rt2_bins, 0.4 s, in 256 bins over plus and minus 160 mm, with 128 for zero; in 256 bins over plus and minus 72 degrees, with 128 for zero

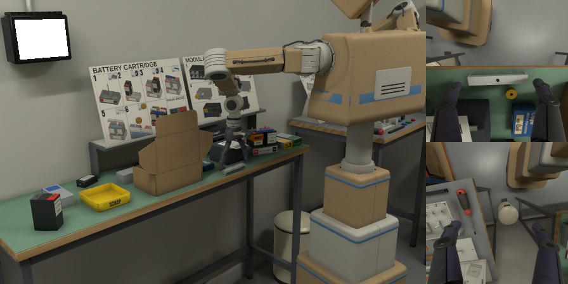R 341 -376 178, 0 0 -100, 0 100 0, 126, tips 0 -74 146, 0 74 147. L 286 393 39, 0 0 -100, -24 97 0, 126, tips 0 75 146, 0 -74 147. Base. Camera -1066 1302 602, 82 -49 -28, -52 -85 -2

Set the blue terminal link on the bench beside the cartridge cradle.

0 128 128 128 128 128 128 0 128 128 128 128 128 128 128 128 164 128 128 128 38 128 118 128 128 138 127 128 128 128
